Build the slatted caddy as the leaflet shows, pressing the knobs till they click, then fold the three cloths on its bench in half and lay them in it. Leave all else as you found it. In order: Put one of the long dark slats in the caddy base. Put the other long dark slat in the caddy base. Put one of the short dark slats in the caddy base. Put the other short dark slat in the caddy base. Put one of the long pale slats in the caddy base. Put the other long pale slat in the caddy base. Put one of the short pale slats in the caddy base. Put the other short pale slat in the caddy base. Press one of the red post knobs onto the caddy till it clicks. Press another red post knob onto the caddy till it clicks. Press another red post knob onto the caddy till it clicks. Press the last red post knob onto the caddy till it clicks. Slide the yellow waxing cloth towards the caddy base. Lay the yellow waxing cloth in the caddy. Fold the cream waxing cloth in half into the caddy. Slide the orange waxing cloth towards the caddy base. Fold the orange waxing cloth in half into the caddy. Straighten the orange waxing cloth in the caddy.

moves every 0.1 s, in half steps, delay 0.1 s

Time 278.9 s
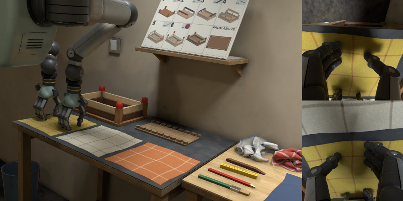C513 R425612581500600500437500422050t500465645i523533646m500533646r477533647e475489558 L390611609500600500562500578049t500535645i523467646m500467646r477467646e331496620

R500502498
R500504498
R500506498 Lr500499501
R500504498 Lm500499501
L500504498
Li500499501
hold
Ri500500501
hold
Rm500501501 L500504498i500499500m500499500
Rr500501501
Rt500500499 Lr500499500
hold
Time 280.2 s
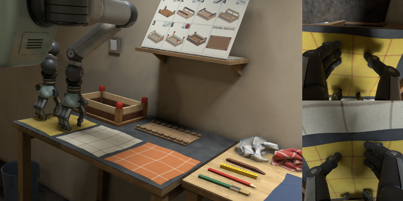C513 R425612581500600500438500422050t500465645i523533647m500533647r477533647e475489558 L390611609500600500562500578050t500535645i523467647m500467647r477467647e331496620

Rr500501500 Lr500499500
R500504498i500501500 L499502496500500500500
hold
L500504498500500500500
Rt500500501r500501500 L500504498500500502500
hold
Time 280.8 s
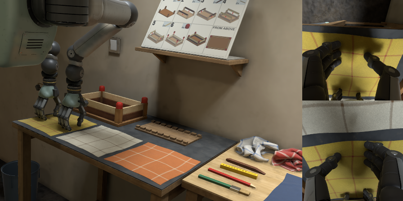C513 R425612581500600500438500422050t500465644i523533647m500533647r477533647e475489558 L390611609499600499562501578050t500534645i523467647m500467647r477467646e332496620

Rm500501500 Li500500501
hold
hold
Lt500501501
Li500501500
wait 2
Rt500504500i500497500m500497500r500497500 Lt500497500i500504500m500504500r500503500
R500504498500500502500t500505500i500495500m500495500r500495500 Lt500495500i500505500m500505500r500505500
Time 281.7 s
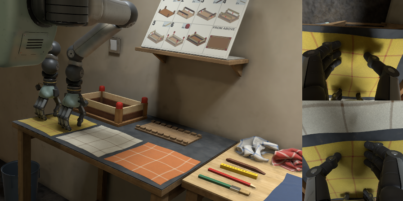C513 R425612581500600500438500422050t500465645i523533646m500533647r477533647e475489558 L390611609499600500562501578050t500534645i523467647m500467647r477467647e332496620

R500506498t500505500 L498506498498500500500m500505500
Rt500506500i500495500m500495500r500495500 Li500506500m500505500r500505500
R499504496t500501500i500495500m500495500r500495500 L499504496t500499500i500501500m500505500r500505500
Rm500495500r500495500 Lm500505500r500505500
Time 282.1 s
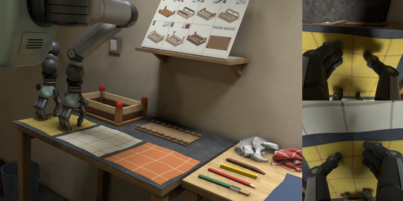C513 R425612581500600500437500422044t500467645i523531647m500529647r477528647e476489558 L390611609499600499562501579044t500534645i523467647m500472647r477471647e332496620

Ri500495500m500495500r500495500 Lm500505500r500505500
Ri500495500m500495500r500495500 Lm500505500r500505500
Ri500495500m500495500r500495500 Lm500505500r500505500
Ri500494500m500495500r500495500 Lm500505500r500505500
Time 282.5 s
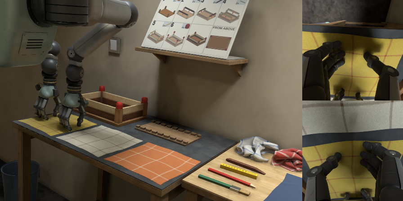C513 R425612581500600500437499422039t500466645i523530647m500523647r477522647e476489558 L390611609499600500562501578039t500534645i523467647m500477647r477477647e332496620

R500506498498500502500m500495500r500495500 Lt500499500m500505500r500505500
Ri500499500m500495500r500495500 Lm500506500r500505500
R500504498t500501499m500495500r500495500 Lt500499500r500505500
Rt500501500m500495500r500495500 L500506498m500502500r500505500
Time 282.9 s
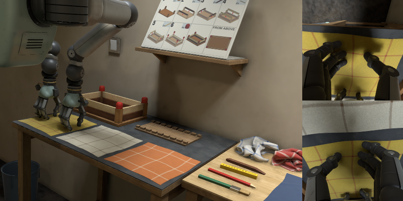C513 R425612581499600499437499422034t500466645i523528647m500518647r477517647e476489558 L390611609499600499562501578038t500535645i523468647m500479647r477482647e331496620

Rm500495500r500495500 Lm500501499r500505500
Rm500495500r500495500 L500504498r500505500
R500506498m500494500r500495500 Lt500499500r500505500
Rt500501500r500495500 L500504498498500502500r500505500
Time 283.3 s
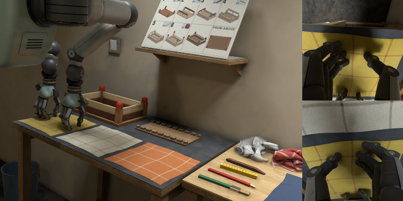C513 R425612581499600499437499422031t500465645i523529647m500514647r477511647e476489557 L390611609499600499562501578037t500534645i523468647m500479647r477488647e331496620

R502504498m500499500r500495500 Lr500506500
Rt500501500m500499499r500495500
Rr500494500 Lt500499500i500501500r500502499
Rr500494500 Lt500486496i500508498m500507498r500508496
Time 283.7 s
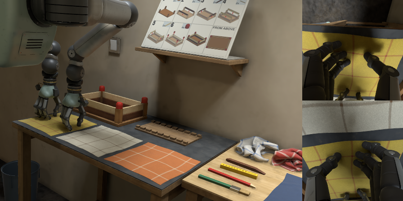C513 R425612581499600498437498422031t500465645i523529647m500514647r477506647e476489557 L390611609499600498562502578037t500535645i523468647m500480646r477490648e332496620

Rt500506499i500496499m500496499r500497499 L500504498t500473491i500515496m500513495r500514493
Rt500519495i500489497m500490496r500491495 Lt500465486i500519495m500517494r500517492
R502506498t500531489i500483495m500484493r500485491 Lt500472488i500516496m500515495r500515494
Rt500533487i500482495m500483493r500483491 Lt500482492i500512497m500512497r500512496
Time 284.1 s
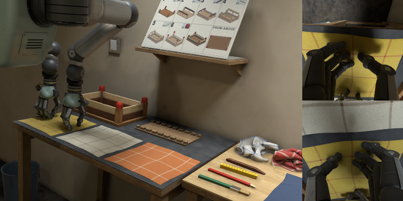C513 R426612581499600499437498422017t500473644i523523645m500508645r477500645e476490557 L390612609499600498562502578000t500510637i523483643m500493642r477504641e332496620

Rt500525489i500486496m500486495r500487494 Lt500515509i500493504m500492505r500490507
R500498498t500516493i500489498m500487496 Lt500513510i500494505m500496504r500490508
Rt500512496i500492499m500485495r500496500 Lt500510509i500496505m500499503r500491507
Rt500512496m500484494 Lt500503504i500502501m500502501r500498502
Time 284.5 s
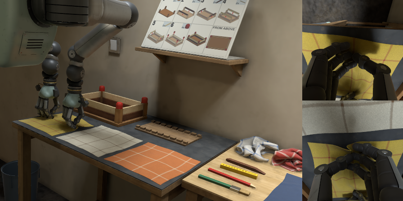C513 R426612581499600499437498422000t500494637i523506641m500503644r477485638e476489557 L390611609499600498562502578006t500514643i523484646m500490646r477501645e332496620

Rt500512495i500496499m500483493 Lt500498502i500504501m500503501
Rt500513494i500496499m500481492 Lt500497501i500505500m500505500
Rt500514493m500480491 Lt500496500i500505500m500505500
Lt500495500i500506500m500505500
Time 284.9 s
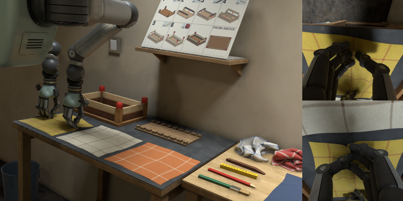C513 R426612581499600499437498422000t500494638i523502641m500503646r477484639e476489557 L390611609499600498562502578003t500514645i523486647m500493647r477500646e332496620

Ri500498500 Lt500497500i500506500m500505500
Rt500515492m500479490 Lt500500499i500506500m500504500
R499504496t500509497i500505503m500487495r500507504 Lt500500499i500499499m500492499r500488500
R499502496t500480511i500530511m500519506r500539514 L497502495t500504499i500493499m500489499r500485500
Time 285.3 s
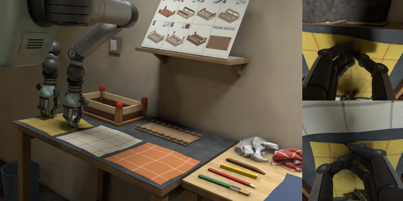C513 R426611581499600499437498422000t500495639i523499640m500503647r477484639e476489557 L391611609499600499562502578000t500513645i523492647m500498647r477500646e332496620

R499502496t500443511i500554511m500557504r500576512 L499500496t500508500i500487499m500484500r500483500
Rt500436506i500560504m500567500r500579504 Lt500513500i500486500m500485500r500485500
Rt500437494i500557496m500570494r500572494 L498498498t500517500i500487501m500486501r500486501
R503510495t500440486i500537492m500551485r500557487 Lt500520499i500489500m500487500r500487500
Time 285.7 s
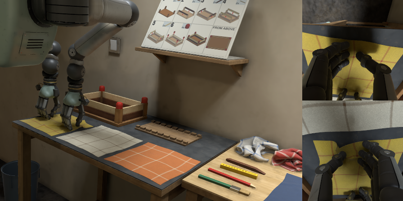C513 R425610581499600499438498422070t500464652i523551652m500551653r477547654e476488557 L390611608499600498562502578021t500520645i523480646m500482646r477482646e332496620

Rt500450481i500516496m500517494r500519494 L502498500t500516499i500489500m500488500r500487500
R505502503t500468484i500504499m500501500r500501500 L504494501t500510500i500489500m500488500r500488500
R500492498502500500500t500497499m500493504r500493503 L503490497502500498500t500508501i500488500m500488500r500488500
R499488496502500498500t500511506i500498500 L499488496t500508501i500488500m500488500r500488500
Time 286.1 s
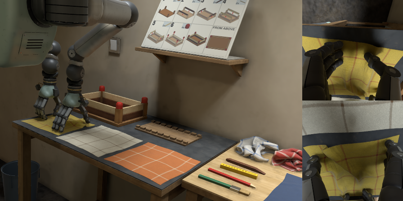C513 R426612581499600498437498422126t500412638i523576646m500580644r477580645e476489557 L390611609498600498562503578049t500536644i523469646m500469647r477469647e332496620

R497490493t500515508i500499500m500497501 L499490496502500498500t500510501i500487500m500488500r500488500
Lt500512500i500488500m500488500r500488500
Rt500505503 Lt500513500i500488500m500488500r500488500
Lt500513500i500488500m500488500r500488500
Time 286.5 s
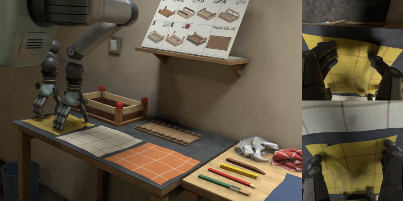C513 R425610581500600499437499422126t500423644i523574646m500574647r477574647e476488557 L390609609500600499562501578075t500547645i523454647m500454647r477454647e331495620

Lt500513500i500488500m500488500r500488500
R500498498 Lt500514500i500488500m500488500r500488500
Lt500513500i500488500m500488500r500488500
Lt500512500i500488500m500488500r500488500
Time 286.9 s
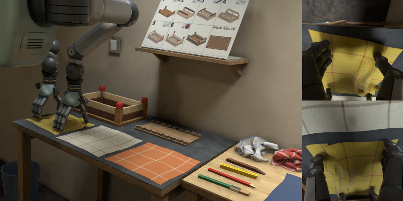C513 R425610581500600499437499422126t500423645i523574646m500574647r477574647e476488557 L390609609500600499562501578104t500562645i523439647m500439647r477440647e331495620

Lt500510500m500488499r500491500
Li500493500r500492500
Lt500506500i500496500
Lr500498500
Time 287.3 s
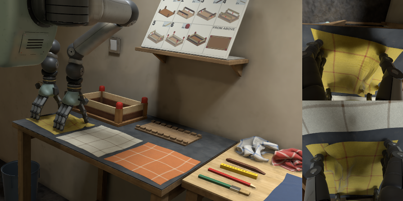C513 R425610581500600499437499422126t500424645i523574646m500574647r477574647e476488557 L390609609500600499562501578126t500572645i523429647m500427646r477428647e331495620

hold
hold
hold
hold
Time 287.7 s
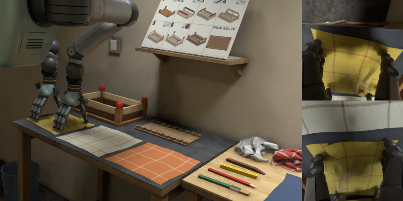C513 R425610581500600499437499422126t500424645i523574646m500574647r477574647e476488557 L390609609500600499562501578126t500576645i523426647m500425646r477426647e331495620

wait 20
R500496498502500498500 L502494498502500498500
R498492498505500497500 L504490501505500497500
R496490499508500494500 L505490503508500494500
R494492499510500492500 L505492503510500492500
R492494498510500492500 L505494503510500492500
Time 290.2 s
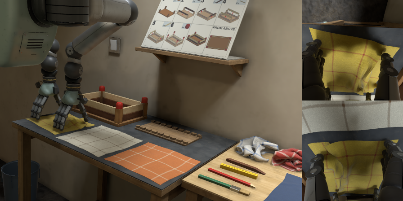C513 R425609581502600502437503422126t500424645i523574646m500574647r477574647e475487558 L391608610502600503562497578126t500576645i523426647m500425646r477426647e329494620

R494496501510502494500 L506496501510500494500
R496500501507500495500 L504500501507500495500
R498504500505500497500 L504504501505500497500
R498506500 L502506500
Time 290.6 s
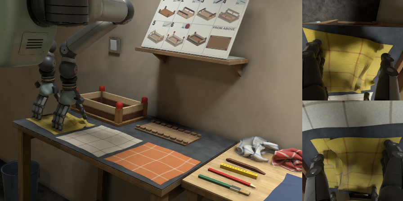C513 R423608582507599509438512423126t500424645i523574646m500574647r477574647e471486559 L392607611507599509562488578126t500576645i523426647m500425646r477426647e327495619

R498506500e502516500 L502506500
Re506514499
R500502498
hold
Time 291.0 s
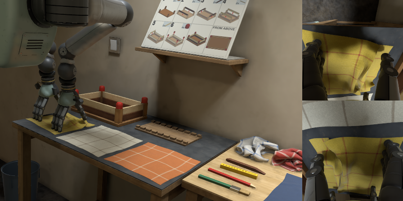C513 R423610582508599510437512423126t500424645i523574646m500574647r477574647e471489559 L392609611508599510562487578126t500576645i523426647m500425646r477426647e327496619

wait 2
L501500496
L500502498
R500502498 L500502498
hold
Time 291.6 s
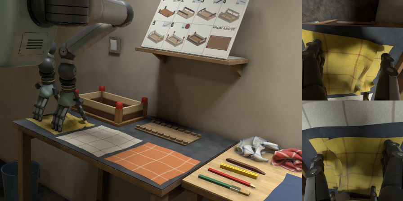C513 R423610582508599510437512423126t500424645i523574646m500574647r477574647e471489559 L392609611508599510562488578126t500576645i523426647m500425646r477426647e327496619

hold
L500502498
Ri500499501
R500502498m500499500r500499500
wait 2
R501502496 L499502496r500501500
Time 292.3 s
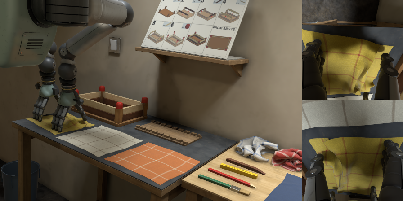C513 R423610582507599509438512423126t500424645i523574647m500574646r477574646e471489559 L393609611507599510562488578126t500576645i523426647m500425646r477426647e327496619

R499502496 L497502493
R497502493 L496502491
R496502491 L494502488r500500499
R494502488i500501499 L493504486r500499499
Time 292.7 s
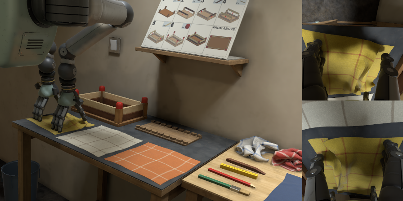C513 R423610582507599509437512423126t500424645i523572648m500573647r477574647e471489559 L392609611507599510562488578126t500576645i523427647m500426646r477428647e327496619

R495504487 L491504486i500498499m500501501
R493504486i500504498m500501500 L491504484r500496499
R493504486i500506498 L491504484r500495499
R493504486i500509497 L489504483i500495498r500496499
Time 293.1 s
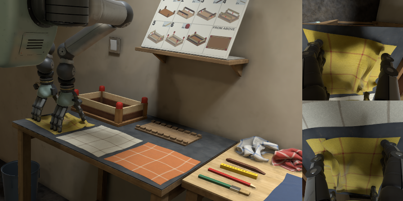C513 R422610581507599509437512423126t500424645i523568648m500574646r477574647e471489559 L391609609507599510562488578126t500576645i523429647m500429648r477427646e326496619

R491504484i500510496 L489506483m500495498
R491504484i500512495 L489506483i500499500m500492497r500501501
R491504486502500498500i500511496 L490506481m500489496
R493502486i500508497r500501500 L489504483i500501501m500486496
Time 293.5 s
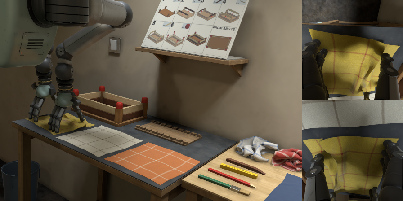C513 R420610579507599509437512423126t500424645i523577645m500571647r477573647e470490560 L389609607507599509562488578126t500576645i523425646m500433649r477425646e325496619

R493504486i500499501 L491504484m500487495
R492504488i500495502m500506498 L491504484i500501500m500489495
R493504486m500508497 L491504484
R493504486m500510496 L491504486
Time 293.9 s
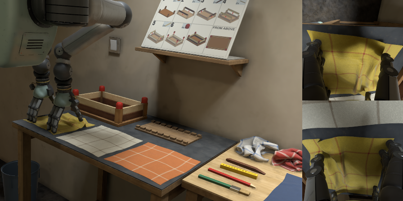C513 R419610577507599509437512423126t500424645i523576646m500570648r477575646e469490560 L388609605507599510562488578126t500576645i523428647m500421645r477428648e324497619

R493502486m500508497 L491504486m500502501r500498499
R494502488m500506498r500499500 L491504486m500506502r500496498
R494502488i500499501m500506498 L491506484m500506503r500494497
R494502490 L491506484m500504502r500491496
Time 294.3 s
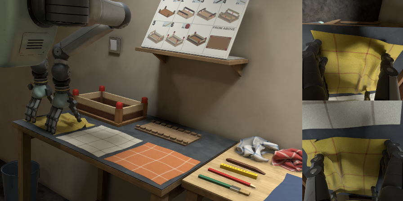C513 R418610576508599509437512423126t500424645i523574646m500574647r477574647e469491560 L387609603507599509561488578126t500576645i523426647m500423645r477433649e323497619

L493506486r500488496
R496504491 L496504491r500489496
L497502493r500493497
Ri500502499 Lr500500501
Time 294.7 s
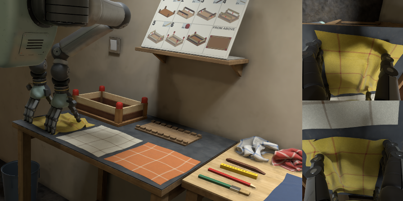C513 R418610575507599509437512423126t500424645i523572648m500574647r477573647e468491560 L386609602507599509561488578126t500576645i523426647m500426647r477423645e322497619

Lr500503502
Ri500503499 Lr500505502
R499498496i500504498 L499498496
R499492496 L499492496
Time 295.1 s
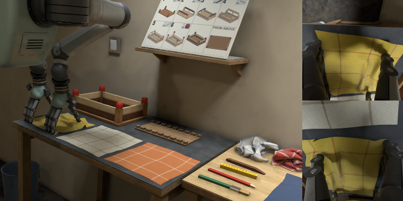C513 R417610575507599509437511423126t500424645i523573647m500576646r477573647e469491560 L385609602507599509562488578126t500576645i523426647m500426647r477426647e322497619

R499486496m500503499 L501486496
R500484498i500500501m500497501 L502484498500502500500
R506488501500502502500i500499501m500496502 L506488501498502502500
R511494507497502503500m500496502 L513494507497502503500
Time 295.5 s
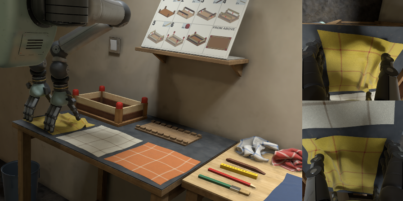C513 R417607574508599509437512423126t500424645i523576646m500577645r477573647e469489560 L385607602507599509562488577126t500576645i523426646m500426647r477426646e322496618

R514498511495504503500 L519498515497504503500
R517500514495504505500i500499500 L522500519495504503500
R519500515495504505500m500499500 L522500519495504505500
R519500515495502503500 L523500517495504505500
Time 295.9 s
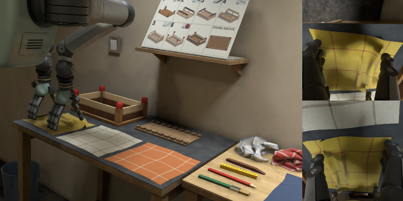C513 R421607577505600505435507425126t500424645i523574647m500575647r477573647e472489559 L389607605505600506564492576126t500576645i523426646m500426647r477426646e325495619

R514502511497502503500 L517500514495504503500
R510504509497504505500 L510502509495502503500
R505508503 L507508504497502503500
R504514501498500502500 L504514501
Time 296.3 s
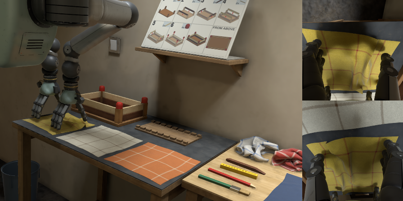C513 R423608580502600502433503426126t500424645i523574647m500574647r477573647e476489557 L393607608502600502566497575126t500576645i523426646m500426647r477426646e330495620

R502516498498500502500 L502516500500500502500
R500514498498500502500 L500514498
R500510498 L500508498
L500502498500500500500
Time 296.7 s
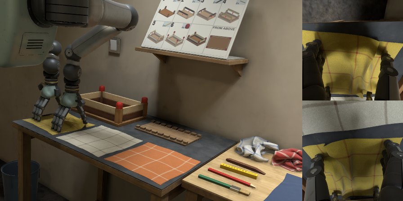C513 R424612580501600500433501426126t500424645i523574647m500574647r477573647e476492557 L393611609501600501567499574126t500576645i523426646m500426647r477426646e332497620

hold
Rr500501500
hold
L500500498
R500502498 L500502498
R500504498 L500504498
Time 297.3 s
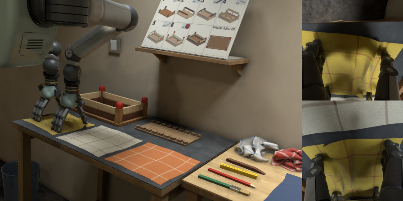C513 R424612580501600500433501426126t500424645i523574647m500574647r477574646e476492557 L393611609501600501567499574126t500576645i523426646m500426647r477426646e332497620

R501504496
Rr500499500 L499504496500500500500
R501504496i500501500 Lt500499499m500501500
hold
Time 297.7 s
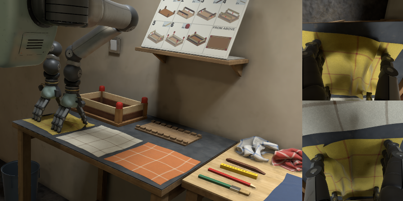C513 R424612580500600500433500426126t500424645i523574647m500574647r477574646e476493557 L393611609500600500567500574126t500576645i523426646m500426647r477426646e333498620

R500506498
Rt500501500 L499504496i500501501
R501504496r500499501 Lr500500501
hold
Rt500501500
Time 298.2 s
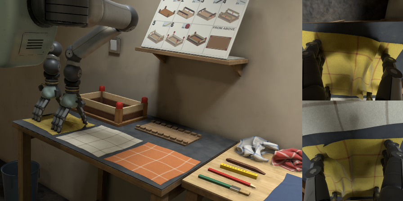C513 R424612580500600500433500426126t500424645i523574647m500574647r477575646e476493557 L393612609500600500567500574126t500576644i523426647m500426646r477426646e333498620

Rr500498501
L499506496t500500501
hold
Ri500500499 Lr500500499
hold
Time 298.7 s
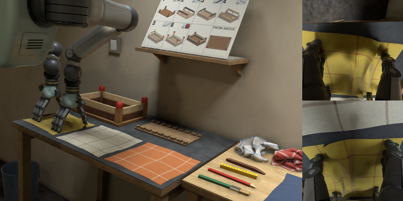C513 R424612580500600500433500426126t500424645i523574647m500574647r477574647e476493557 L393611609500600500567500574126t500575645i523426647m500426646r477426647e333498620

Rt500505500i500496500m500496500r500496500 Lt500497500i500503500m500504501r500503500
R500504498500500500500t500506500i500494500m500495500r500495500 L498504498t500495500i500505500m500506500r500505500
Ri500493501 L498504498500500500500r500506500
R502504498500500500500t500506501i500494501m500494500r500494500 L500504498t500495500i500505500m500506500
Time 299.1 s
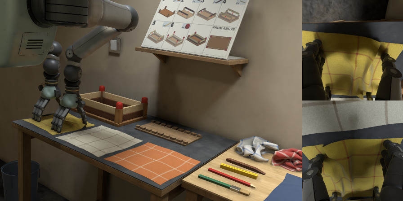C513 R423612580500600499433499426126t500426644i523571646m500571646r477572646e476493557 L393612609500600500567500574126t500574645i523428646m500428646r477428646e333498620

Rt500507501i500493500m500494500r500494500 Lt500494500i500506500m500506500r500507500
Rm500494500r500494500 Li500506501m500507501r500507501
R501504496i500493500m500494500r500494500 Lt500494501i500507501m500507501r500507501
Rt500506501i500493501m500494501r500494501 L500504498t500494501i500508501m500507501r500507501
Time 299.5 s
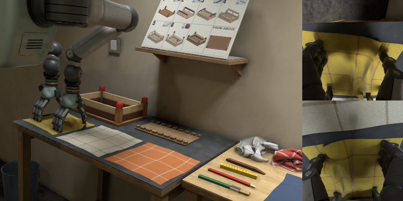C513 R423612580500600499433499426119t500429644i523566646m500566646r477566646e476493557 L393612609500600500567500574120t500571644i523431646m500433646r477433646e333498620

Rt500506501i500492501m500493501r500493501 Lt500494501m500507501r500507501
R502506498t500506501i500492501m500493501r500493501 Li500507501m500507501r500507501
Rt500506501 Lt500494501i500507501m500507501r500507501
Rt500507501i500492501m500494500 Li500507501m500507501r500507501
Rt500507501m500494500r500494500 Lt500494501i500507501m500507501r500507501
R504504499t500503501i500492501m500493500 Lt500494501i500507501m500507501r500507501
